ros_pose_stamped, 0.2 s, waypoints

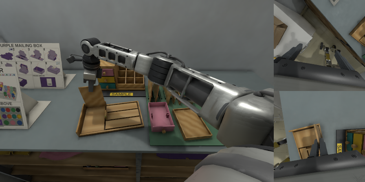R 596 -55 992, 9 24 -97, 94 -34 0, 6. L 401 339 1158, 0 0 -100, 0 -100 0, 110. Base. Head -30 41. Camera 113 -42 1348, 65 -37 -66, -49 -87 0
right_pose: {position: {x: 0.5963, y: -0.0548, z: 0.9916}, orientation: {x: -0.813, y: -0.568, z: -0.108, w: 0.075}}
right_gripper: {position: 0.0057}
left_pose: {position: {x: 0.4009, y: 0.3394, z: 1.1581}, orientation: {x: -1.000, y: -0.001, z: 0.000, w: 0.000}}
left_gripper: {position: 0.1100}
base: {forward: 0.0000, left: 0.0000, turn_left: 0.000}
head: {pan: -0.517, tilt: 0.718}

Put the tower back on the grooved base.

right_pose: {position: {x: 0.5964, y: -0.0548, z: 0.9906}, orientation: {x: -0.814, y: -0.567, z: -0.108, w: 0.074}}
right_gripper: {position: 0.0162}
left_pose: {position: {x: 0.4009, y: 0.3394, z: 1.1580}, orientation: {x: -1.000, y: -0.001, z: 0.000, w: 0.000}}
base: {forward: 0.0000, left: 0.0000, turn_left: -0.001}
